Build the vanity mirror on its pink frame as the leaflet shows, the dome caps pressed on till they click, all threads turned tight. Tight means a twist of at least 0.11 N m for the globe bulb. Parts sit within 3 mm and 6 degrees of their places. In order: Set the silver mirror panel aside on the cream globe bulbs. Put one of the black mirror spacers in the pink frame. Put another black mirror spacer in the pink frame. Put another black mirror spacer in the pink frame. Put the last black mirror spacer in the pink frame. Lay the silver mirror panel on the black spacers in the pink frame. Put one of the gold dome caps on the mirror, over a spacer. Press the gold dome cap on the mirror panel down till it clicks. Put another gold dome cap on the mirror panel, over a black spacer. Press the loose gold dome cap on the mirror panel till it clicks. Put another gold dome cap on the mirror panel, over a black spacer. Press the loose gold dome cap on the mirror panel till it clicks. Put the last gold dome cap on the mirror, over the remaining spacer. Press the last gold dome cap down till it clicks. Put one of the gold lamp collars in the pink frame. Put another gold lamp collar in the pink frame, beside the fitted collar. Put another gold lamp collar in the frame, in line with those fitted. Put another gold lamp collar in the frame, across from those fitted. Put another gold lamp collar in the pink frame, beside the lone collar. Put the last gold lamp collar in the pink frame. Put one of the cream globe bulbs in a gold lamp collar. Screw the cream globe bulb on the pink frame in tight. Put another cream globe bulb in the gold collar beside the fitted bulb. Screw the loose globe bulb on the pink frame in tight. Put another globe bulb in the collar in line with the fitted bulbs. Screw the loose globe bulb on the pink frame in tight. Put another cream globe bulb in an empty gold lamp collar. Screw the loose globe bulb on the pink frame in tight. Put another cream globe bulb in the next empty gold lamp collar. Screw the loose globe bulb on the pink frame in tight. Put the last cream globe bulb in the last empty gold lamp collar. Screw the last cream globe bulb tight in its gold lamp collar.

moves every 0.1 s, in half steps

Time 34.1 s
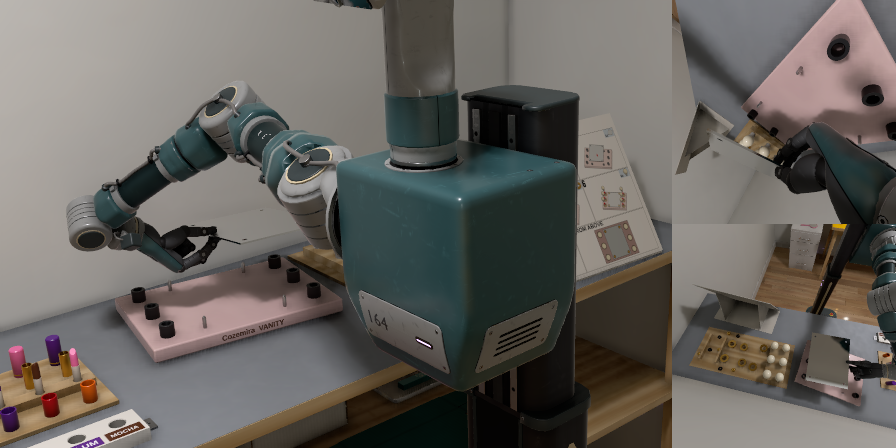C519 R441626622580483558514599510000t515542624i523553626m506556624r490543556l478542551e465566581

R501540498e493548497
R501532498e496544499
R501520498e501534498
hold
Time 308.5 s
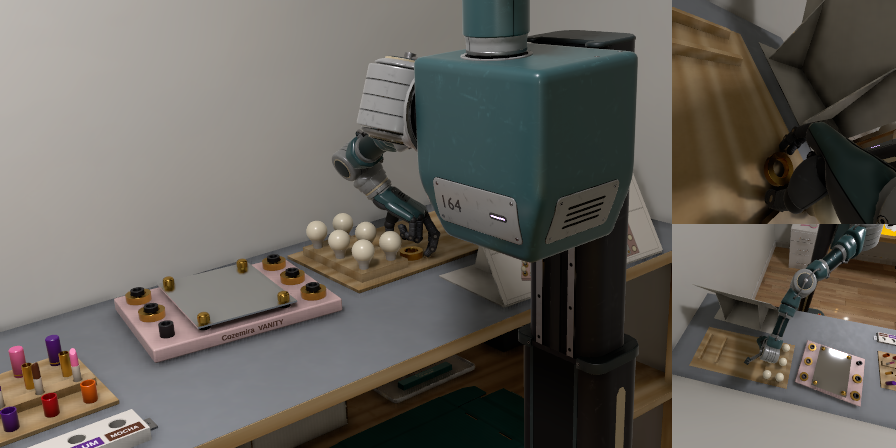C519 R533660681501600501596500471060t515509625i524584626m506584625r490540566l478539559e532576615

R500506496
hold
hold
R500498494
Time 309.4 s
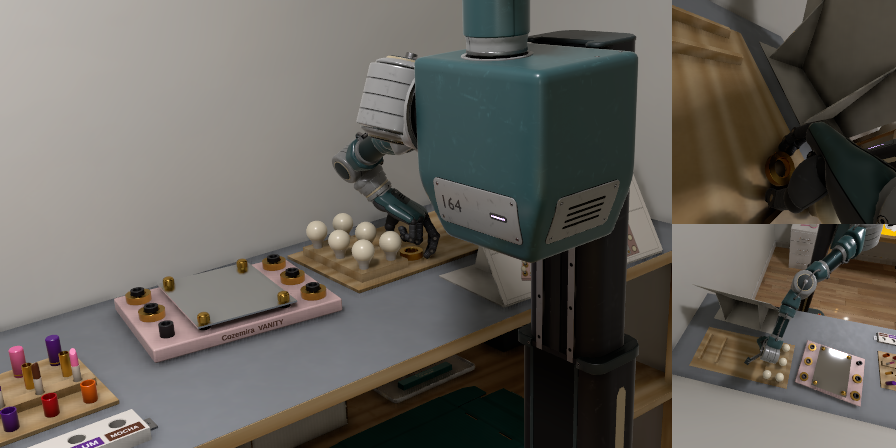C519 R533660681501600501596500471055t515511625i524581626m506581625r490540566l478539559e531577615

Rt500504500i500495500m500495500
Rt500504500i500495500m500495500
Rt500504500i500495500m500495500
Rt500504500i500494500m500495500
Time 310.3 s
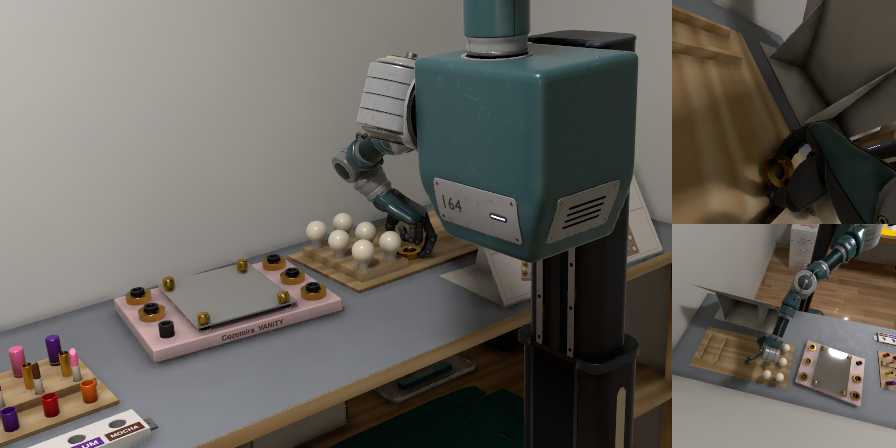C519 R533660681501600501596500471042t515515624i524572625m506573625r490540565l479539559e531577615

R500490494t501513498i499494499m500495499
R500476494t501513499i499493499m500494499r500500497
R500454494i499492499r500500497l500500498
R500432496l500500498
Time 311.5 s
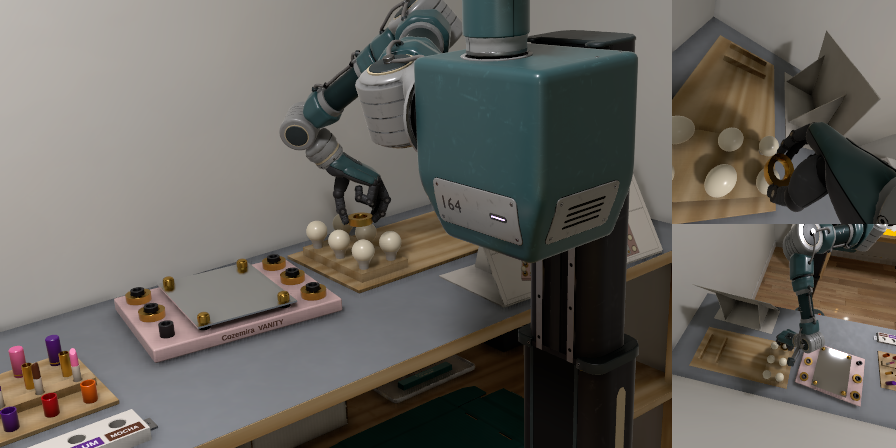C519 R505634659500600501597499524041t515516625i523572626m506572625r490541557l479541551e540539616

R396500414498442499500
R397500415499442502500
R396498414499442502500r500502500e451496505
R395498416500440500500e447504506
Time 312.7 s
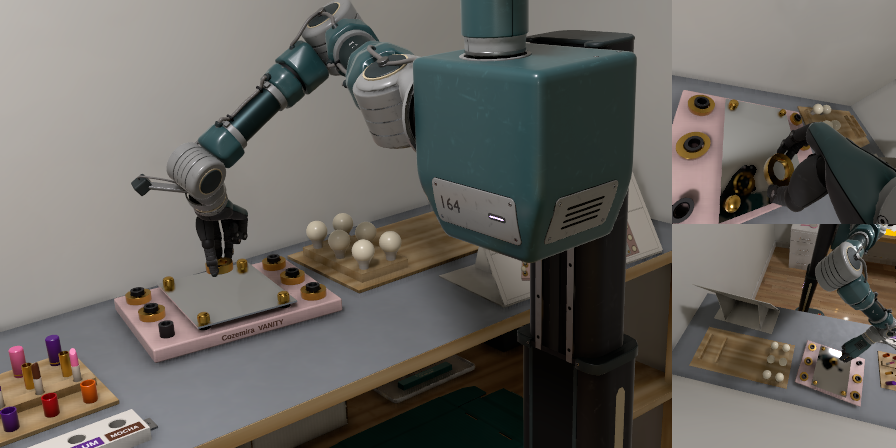C519 R442634608500600500508500600041t515516625i523572626m506572625r490543556l478541551e504541616

R401504418500444500500e431526485
R407514424500448500500
R423528437499456502500
R448548457499468502500
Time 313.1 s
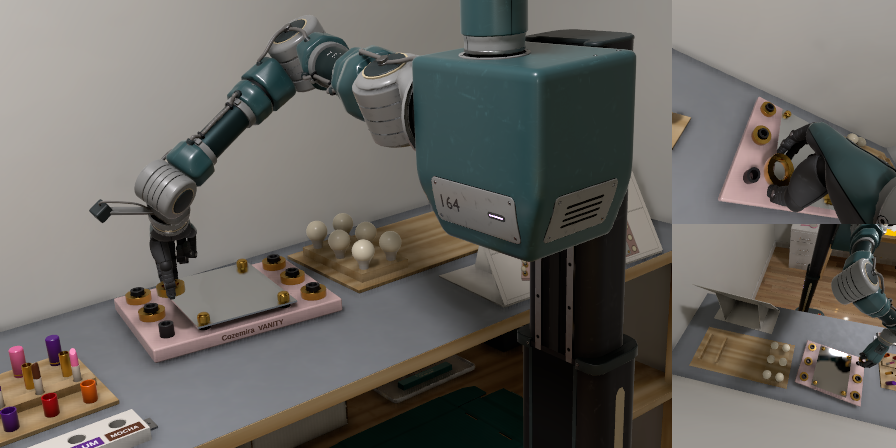C519 R425638594501600500474500596041t515516625i523572626m506572625r490543556l478541551e490546612

R473554475499482502500
R491548490
R501532498
hold
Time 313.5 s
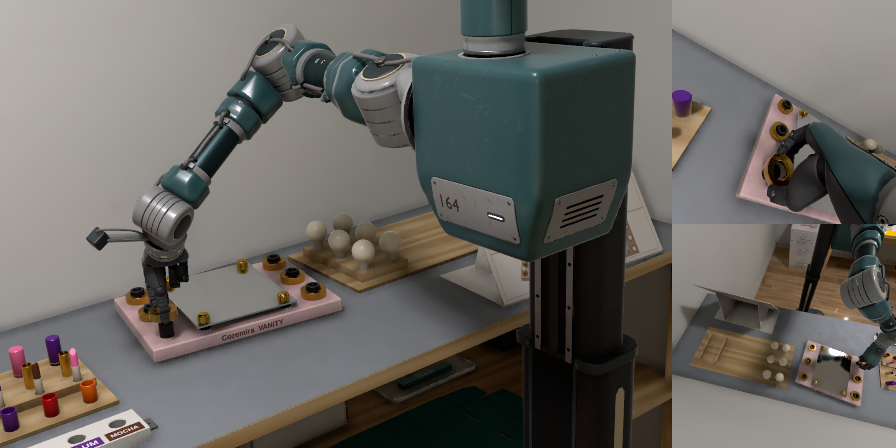C519 R422647592500600499469501595041t515516625i523572626m506572625r490543556l478541551e483549609

R504502500500500500500
R503498499
hold
R502500501
R501512503
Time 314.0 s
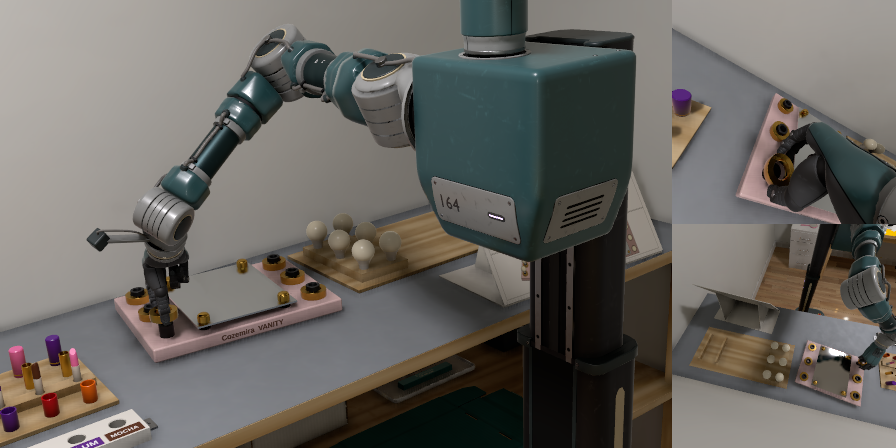C519 R422648592500600499469501595041t515516625i523572626m506572625r490543556l478541551e483549609

R502526505
R501534503
R502532501
R501524498
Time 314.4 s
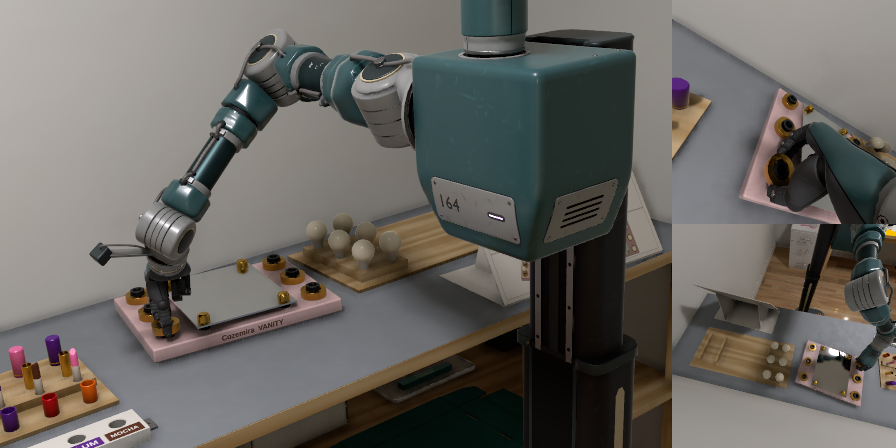C519 R422653593500600499469501595041t515516625i523572626m506572625r490543556l478541551e480551607

R503516499
hold
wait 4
R502500501
R503500503
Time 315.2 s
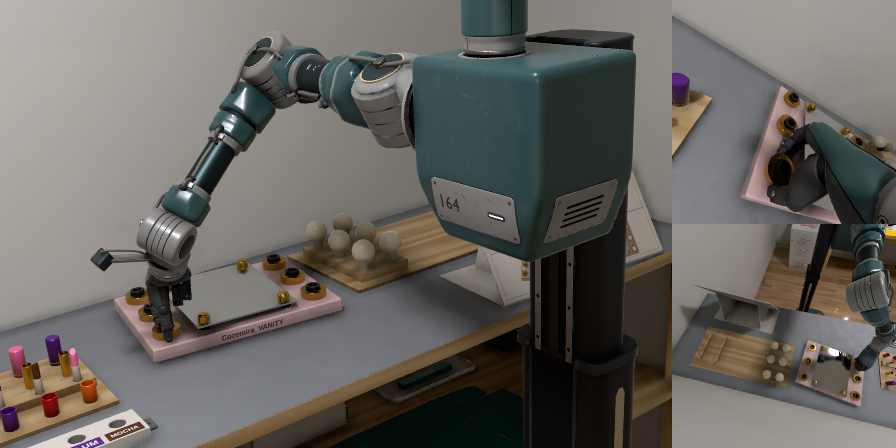C519 R422656593500600499469501595041t515516625i523572626m506572625r490543556l478541551e479551607

hold
hold
hold
Rt501507499i500497499m500497499
Rt500501500i500499500m500499500
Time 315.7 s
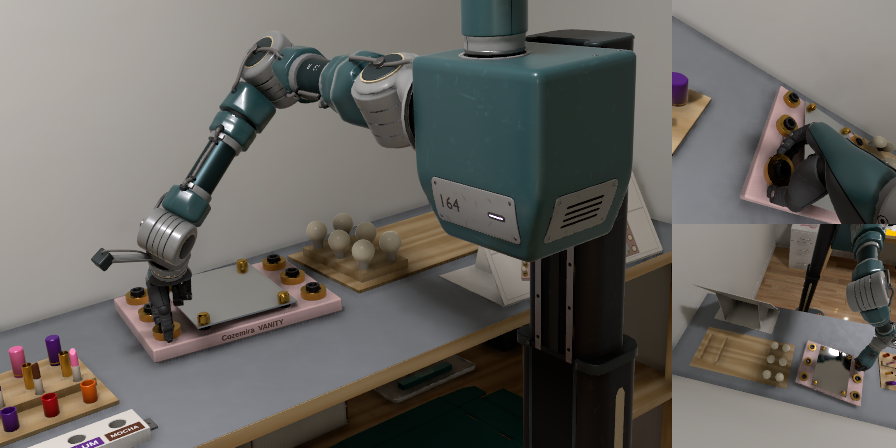C519 R422656593500600499469501595042t515515624i524571626m506572625r490543556l478541551e479551607

Rt500499500i500501500m500501500
Rt500499500i500502500m500502500
R503498499t500499500i500503500m500503500
Rt500498500i500503500m500503500
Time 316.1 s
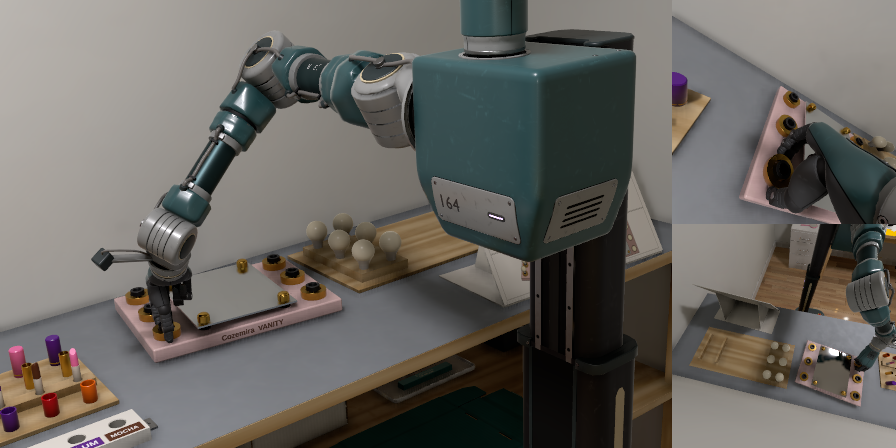C519 R422656593500600499469501595047t515512625i524574626m506574625r490543556l478541551e479551607

Rt500493500i500510500m500509500r500499502l500499502
Ri500510500m500510500r500498506l500498505
Rt500497500r500499504l500499504
Rt500501500r500497504
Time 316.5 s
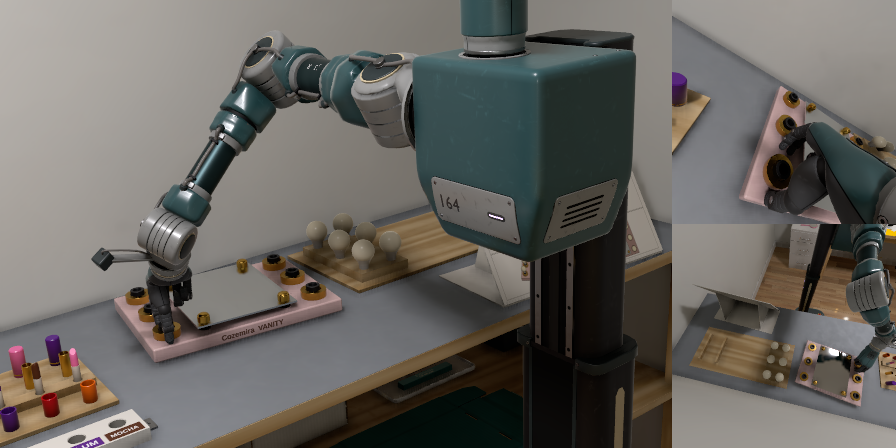C519 R422656594500600499469501595062t515507625i524584626m506584625r490541561l478540555e479551607

Rr500498504l501499503
Rt500502500
R503490499l501499503
R503474499r500501501
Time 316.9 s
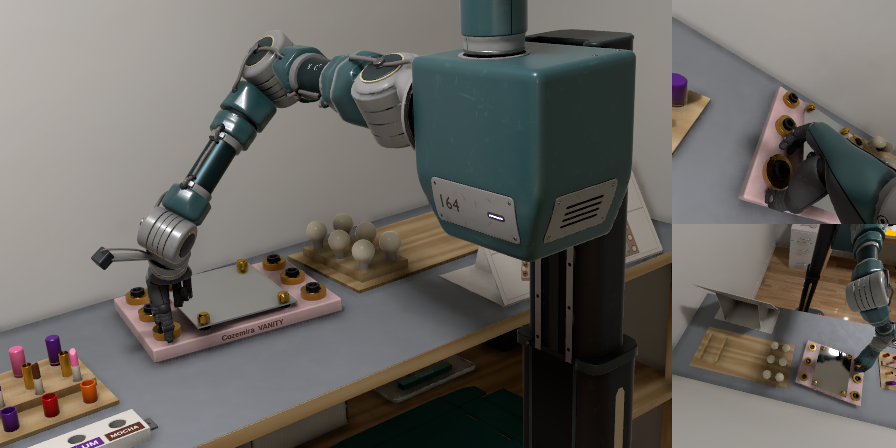C519 R422655593500600499469501595060t515509625i524584626m506584625r490539565l479539558e479551607

R503454499r500501501
R503434499l500500501
R503414499r500500501e544482521
R503396499e553484524
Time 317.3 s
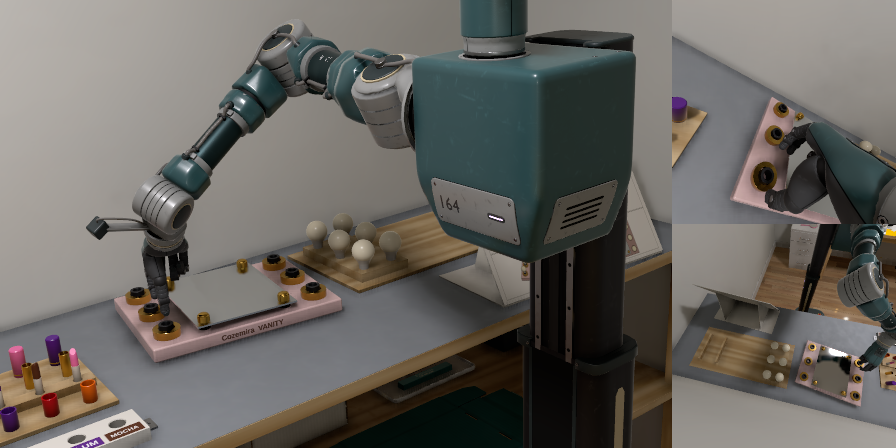C519 R422640593500600499469501595060t515509625i524584626m506584625r490540566l479539559e486547610

R503388499
R501388498
R501402498
R501418498
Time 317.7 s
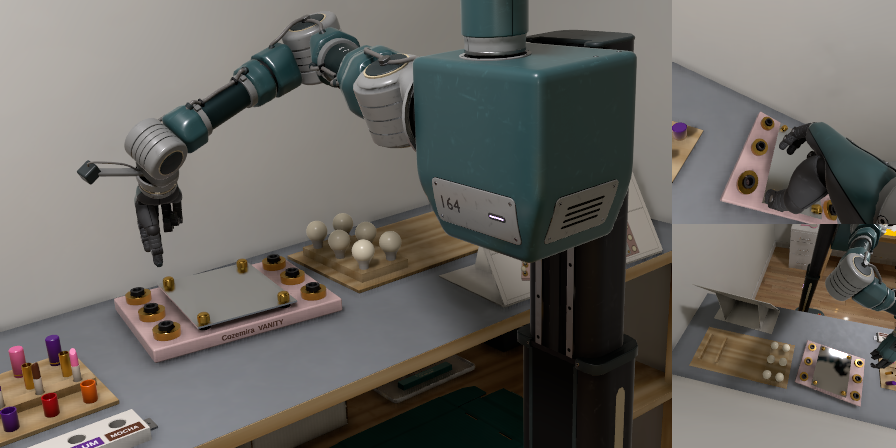C519 R422621593500600500469500595060t515509625i524584626m506584625r490540566l479539560e495545614

R501444498
R501472498
hold
hold
R503500499
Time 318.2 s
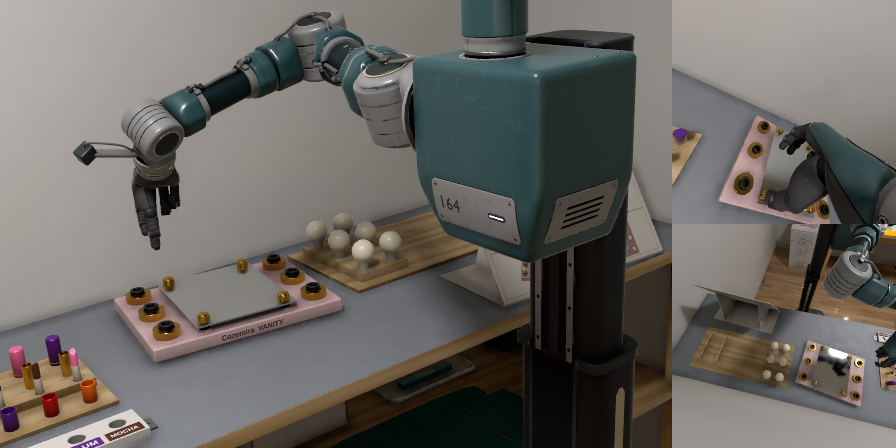C519 R422614593500600500469500595060t515509625i524584626m506584625r490540566l479539560e497544614

hold
B502501497
B511504488
B524508475
B539512461
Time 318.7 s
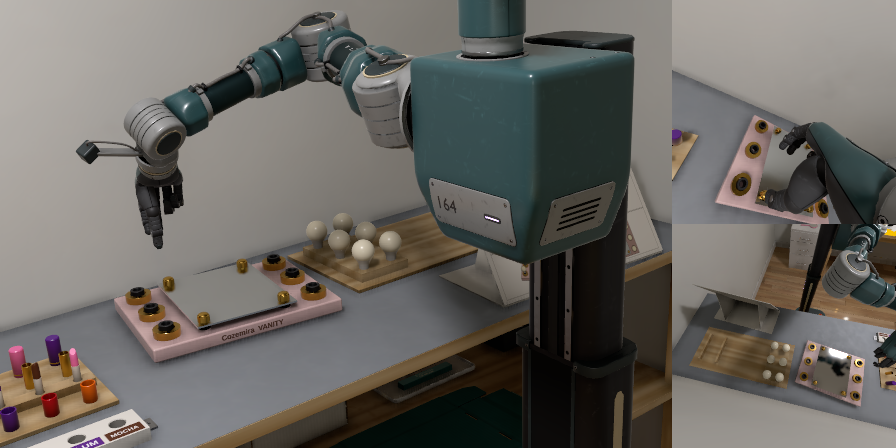C519 R423614595500600500471500596060t515509625i524584626m506584625r490540566l479539560e498544613

B549515452
B554517447
B554517447
B549515451
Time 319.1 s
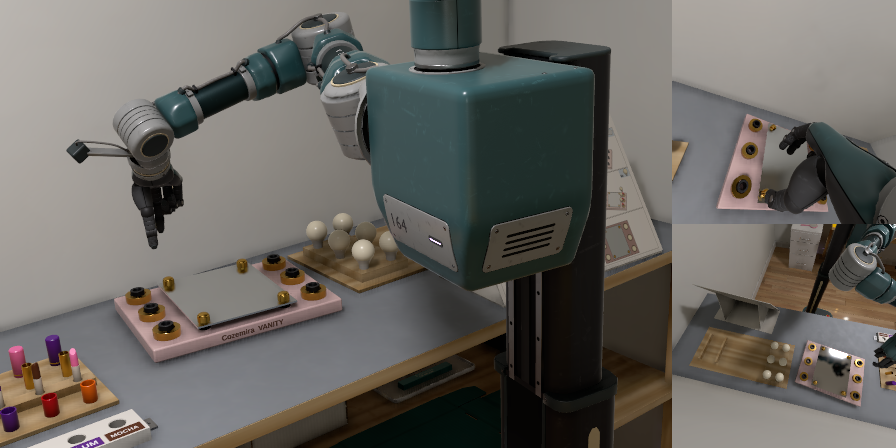C519 R422614595500600500484500599060t515509625i524584626m506584625r490540566l479539560e500544604

B541513459
B528509470
B514505484
hold
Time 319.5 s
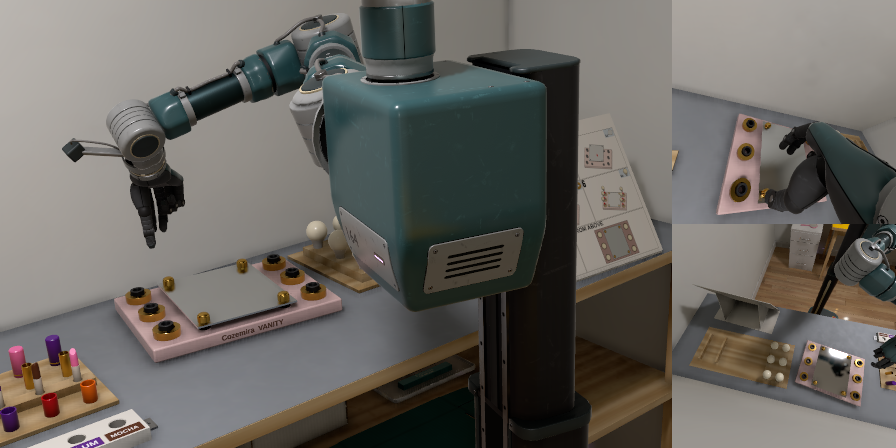C519 R422614597500600500495500600060t515509625i524584626m506584625r490540566l479539560e501544598

hold
hold
hold
hold
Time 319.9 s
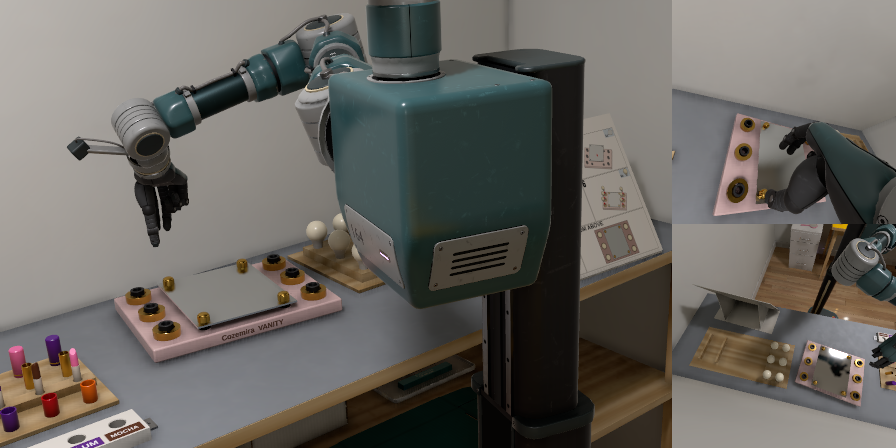C519 R423614598500600500495500600060t515509625i524584626m506584625r490540566l479539560e501544598

hold
hold
hold
hold
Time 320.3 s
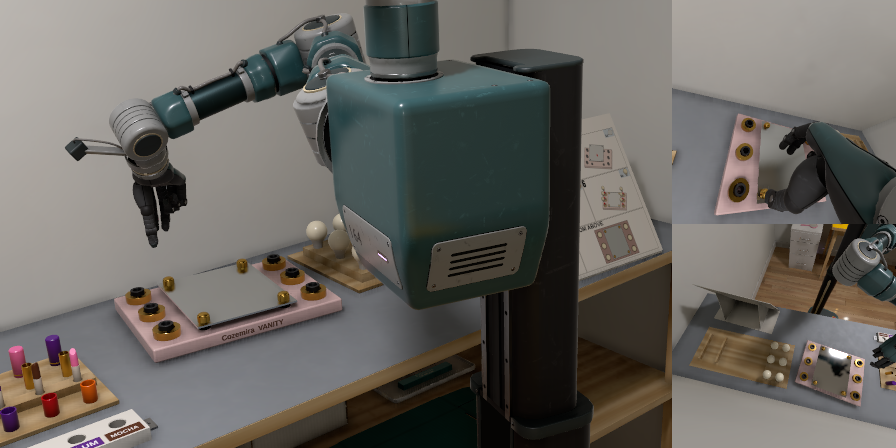C519 R423614597500600500495500600060t515509625i524584626m506584625r490540566l479539560e501544598

R502504498
R502514498e500516500
R500530498e500534500
R500544498e500548500
